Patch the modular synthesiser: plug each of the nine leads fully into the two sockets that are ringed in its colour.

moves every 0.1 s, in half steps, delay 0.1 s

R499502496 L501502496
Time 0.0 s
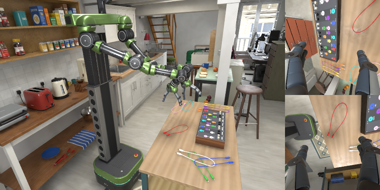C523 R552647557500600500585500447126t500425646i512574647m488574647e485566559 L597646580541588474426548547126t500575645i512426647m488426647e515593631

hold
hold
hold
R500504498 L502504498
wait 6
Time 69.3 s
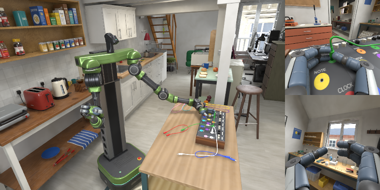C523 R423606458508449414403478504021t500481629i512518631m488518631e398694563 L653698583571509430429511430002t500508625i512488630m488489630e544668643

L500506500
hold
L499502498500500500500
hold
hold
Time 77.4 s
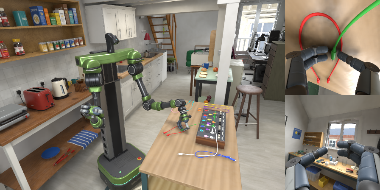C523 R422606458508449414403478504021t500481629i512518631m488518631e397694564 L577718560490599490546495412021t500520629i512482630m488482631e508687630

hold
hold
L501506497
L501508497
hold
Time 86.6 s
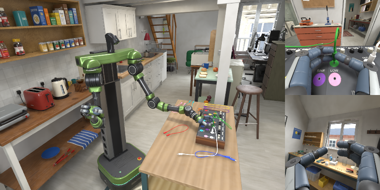C523 R422606458508449414403478504021t500481629i512518631m488518631e397694564 L638694548590510458457512410002t500514625i512495630m488495631e520682628

L504514494
L500516496
L498518496
hold
L503504496
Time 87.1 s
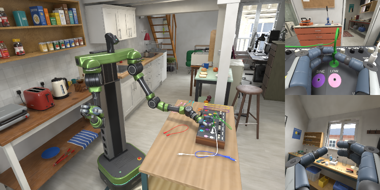C523 R422606458508449414402478504021t500481629i512518631m488518631e397694564 L638695548590509458458512410002t500513625i512495630m488495631e520681628

hold
hold
hold
hold
hold
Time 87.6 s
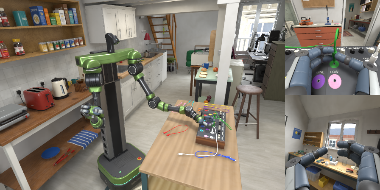C523 R422606458508449414403478504021t500481629i512518631m488518631e397694563 L638694548590510458457512410002t500513625i512495630m488495631e521681628

hold
L499506498
L496508500
L494512501
L494514501
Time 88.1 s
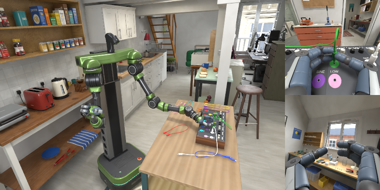C523 R422606458508449414403478504021t500481629i512518631m488518631e397694564 L638694548590510458457512410002t500513625i512495630m488495631e520682628

L496516500
hold
hold
Lt500482488i500518488m500519486
hold
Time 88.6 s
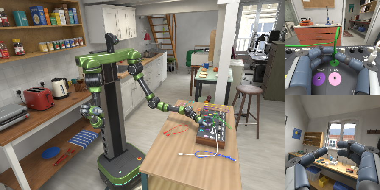C523 R422606458508449414402478504021t500481629i512518631m488518631e397694564 L637695548590509458457512410002t500514625i512495630m488495632e520682628

hold
hold
L501510497
L501504497
L504502496
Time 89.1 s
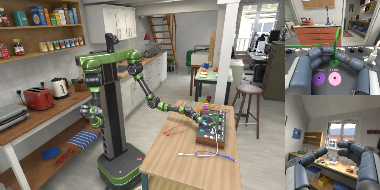C523 R422606458508449414402478504021t500481629i512518631m488518631e397694563 L637695548590509458457512410002t500514625i512495630m488495632e520682628

L506500495
L506500495
hold
hold
hold
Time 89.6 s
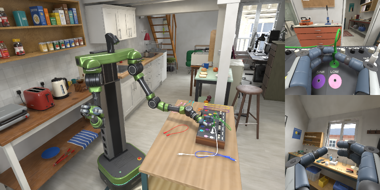C523 R422606458508449414403478504021t500481629i512518631m488518631e397694563 L638694548590510458457512410002t500514625i512495631m488495632e521681628

R498504496
hold
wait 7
L499502498
L496500500500500504500
L492496502501500511500
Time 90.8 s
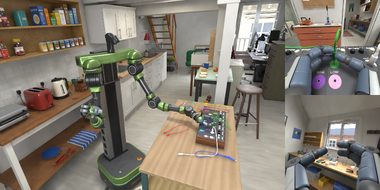C523 R422606458508449414403478504021t500481629i512518631m488518631e397694563 L638694548590510458457512410002t500514625i512495631m488495632e520681628

L492498502500500513500
L496502500
L501508497
L504510494
L504512494
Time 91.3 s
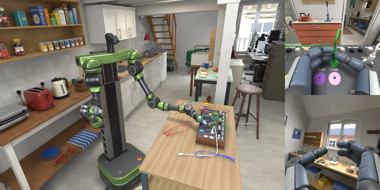C523 R422606458508449414403478504021t500481629i512518631m488518631e397694564 L638694548590515458457509410002t500514625i512495631m488495632e520682628

L502514495
L501514497
hold
hold
hold
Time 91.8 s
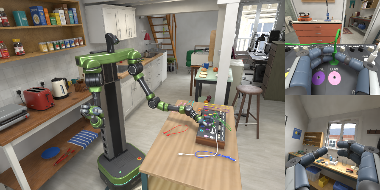C523 R422606458508449414403478504021t500481629i512518631m488518631e397694564 L638696548590515458457509410002t500514625i512495631m488495631e520681628

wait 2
L501504497
L501508497
L499512498
L499516498
L499520498
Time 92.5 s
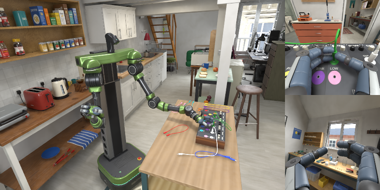C523 R422606458508449414403478504021t500481629i512518631m488518631e397694563 L638697548590515458457509410002t500514625i512495631m488495631e520682628

L497524499
L497526499
L497526499
L499528498
L499532498
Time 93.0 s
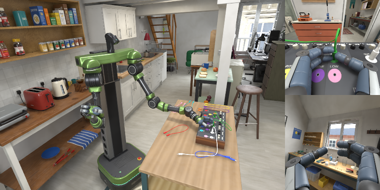C523 R422606458508449414402478504021t500481629i512518631m488518631e397694564 L638698548590514458457509410002t500514625i512495631m488495632e521681628

L498538496
L498542496
L498546496
L504508496500500500500
hold
